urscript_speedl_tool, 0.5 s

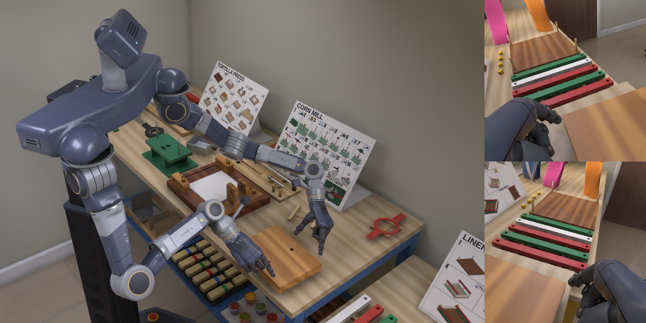R 70 1084 1096, 37 89 27, 59 0 -81, 71, tips 15 -12 123, 15 104 124, 6 43 75, -10 40 66, -22 39 60. L 232 1102 1213, -37 89 -27, -59 0 81, 72, tips 15 12 123, 15 -105 124, 7 -43 74, -10 -40 66, -21 -39 60. Base. Camera 1172, 1 54 84, 100 -1 0

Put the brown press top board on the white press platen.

speedl(in_tool([-0.014, 0.000, 0.028, 0.01, 0.00, -0.02]), a=5) # right
rq_move(68) # right
set_thumb([0.000, 0.000, 0.000]) # right
set_index([0.000, 0.000, 0.000]) # right
set_middle([0.000, 0.000, 0.000]) # right
set_ring([0.000, 0.000, 0.000]) # right
set_little([0.000, 0.000, 0.000]) # right
speedl(in_tool([0.000, 0.000, 0.000, 0.00, 0.00, 0.00]), a=5) # left
rq_move(64) # left
set_thumb([0.000, 0.000, 0.000]) # left
set_index([0.000, 0.000, 0.000]) # left
set_middle([0.000, 0.000, 0.000]) # left
set_ring([0.000, 0.000, 0.000]) # left
set_little([0.000, 0.000, 0.000]) # left
set_base([0.000, 0.000, 0.000])
